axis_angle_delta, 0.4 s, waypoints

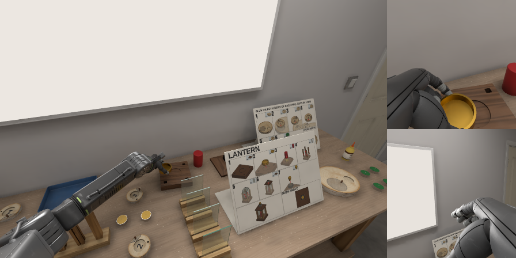R 509 -215 675, 37 69 -62, 92 -19 33, 81, tips 13 -10 103, 18 89 104, 3 89 105, -11 90 102, -24 88 86. L 650 353 103, 39 -42 -82, -73 -68 0, 36, tips 13 -6 105, 13 -71 106, 6 -38 52, -9 -36 47, -18 -35 43. Base. Head 20 31. Camera 139 31 662, 80 29 -52, 34 -94 0

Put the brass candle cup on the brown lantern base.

right position: 0.0 0.0 0.0
left position: 5.0 -1.8 -3.0; rotation: 0.01 -0.02 1.00 16.0; gripper: 2.0; thumb: 0.1 -1.4 -0.1; index: 0.1 1.4 -0.1; middle: 0.0 0.0 0.0; ring: 0.0 0.1 0.1; little: 0.0 0.0 0.0
base: 0.0 0.0 0.0
